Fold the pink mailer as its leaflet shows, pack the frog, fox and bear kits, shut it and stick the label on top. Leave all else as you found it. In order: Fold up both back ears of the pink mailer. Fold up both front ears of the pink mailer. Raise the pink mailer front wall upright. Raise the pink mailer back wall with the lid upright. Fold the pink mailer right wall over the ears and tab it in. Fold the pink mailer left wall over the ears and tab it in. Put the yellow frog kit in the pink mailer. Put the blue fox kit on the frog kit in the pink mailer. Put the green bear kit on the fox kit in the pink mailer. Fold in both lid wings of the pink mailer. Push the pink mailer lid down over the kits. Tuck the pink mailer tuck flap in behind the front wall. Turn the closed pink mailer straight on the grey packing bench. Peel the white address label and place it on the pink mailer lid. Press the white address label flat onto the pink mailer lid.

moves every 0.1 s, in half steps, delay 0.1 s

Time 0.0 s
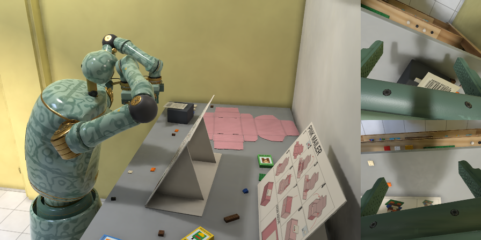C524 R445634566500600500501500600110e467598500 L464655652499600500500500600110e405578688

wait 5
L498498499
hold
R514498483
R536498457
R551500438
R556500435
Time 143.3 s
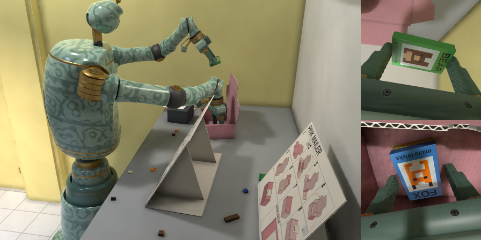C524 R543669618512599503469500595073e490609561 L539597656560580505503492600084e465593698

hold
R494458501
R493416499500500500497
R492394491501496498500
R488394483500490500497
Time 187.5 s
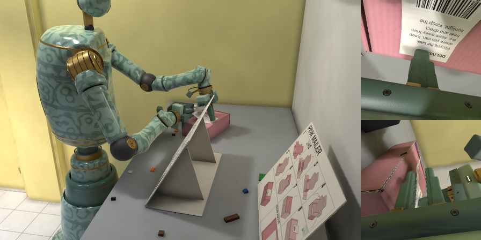C524 R509648615557515580509401512016e446637506 L533657609523596484557500582000e456620647

R475464464500500500514 L484482510
R469458459 L469482519
R463460451 L459492528
R461462447 L468510523502500501500
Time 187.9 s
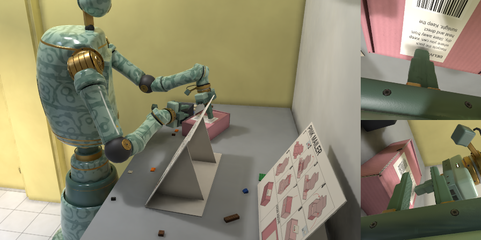C524 R504641607558516580509401513030e443633497 L529655611523596484557500582000e454623648

R464464449 L483520512
R477478468 L492520504
L497512503
L499508502
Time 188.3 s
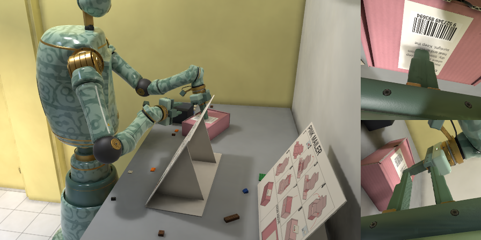C524 R496635597557516580510401512030e438627486 L525657614523596484557500582000e450627651

hold
hold
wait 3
R503500500
hold
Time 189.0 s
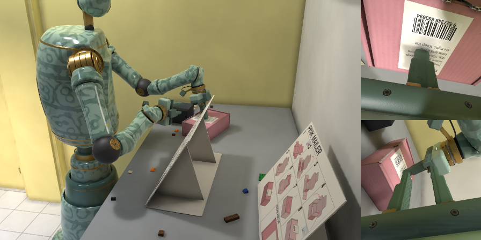C524 R496635597557515580509401512030e437628486 L525657614523596484557500582000e450627651

hold
hold
L493494505
L485480511
R499500502 L469480521
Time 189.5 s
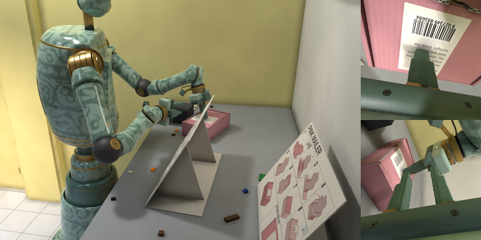C524 R497635597557516580509401512030e438628486 L524656615523596484557500582000e449628651

L459494528
L468510523
L483522512
L495522503
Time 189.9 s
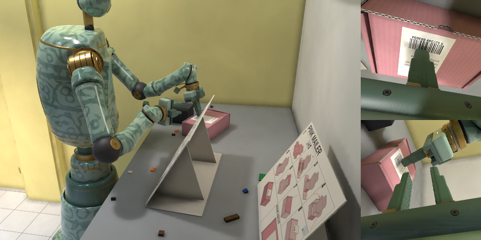C524 R497635598557516580509401512030e438628486 L518656619523596484557500582000e444633653

L497516500
hold
hold
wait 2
L500490500
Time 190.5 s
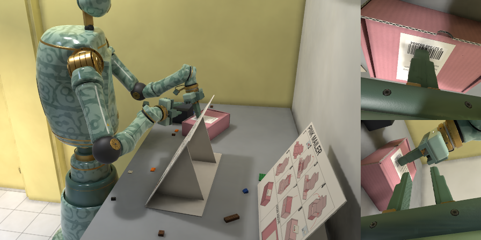C524 R497635597557515580509401512030e438628486 L517658620523596484557500582000e443634654

L499466502502500501540
L500444510500500500540
L502436523500500500532
L505432535e527476514
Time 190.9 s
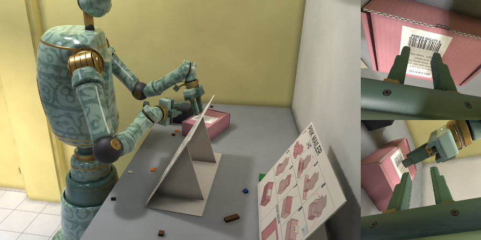C524 R497635598557515580509401512030e438628486 L517651621523596484557500582040e445632652

L507426545500502500500e536466553
L506426549e542452587
L505430548e539442600
L501456530e522458567
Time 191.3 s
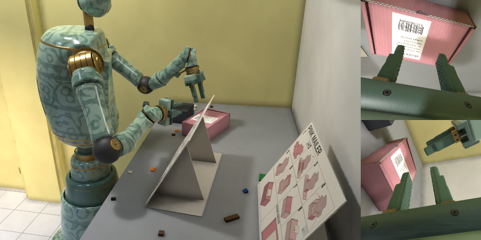C524 R497635598557515580509401512030e438628486 L519636629523596484557500582050e452625662

L500484510
hold
hold
hold
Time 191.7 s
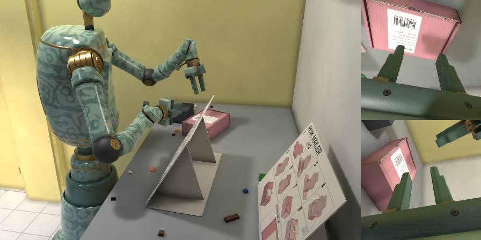C524 R497635597557515580509401512030e438628486 L519631633523596484557500582050e455620670

hold
hold
hold
hold
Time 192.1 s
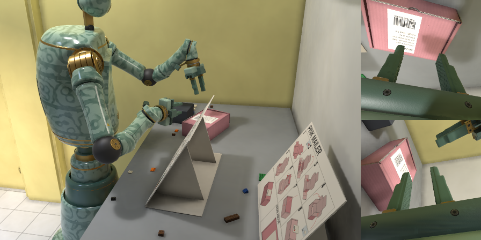C524 R497635598557516580509401512030e438628486 L519631633523596484557500582050e455620670

hold
hold
hold
hold
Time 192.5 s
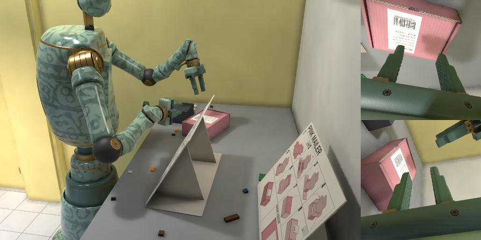C524 R497635598557516580509401512030e438628486 L519631633523596484557500582050e455620670

done
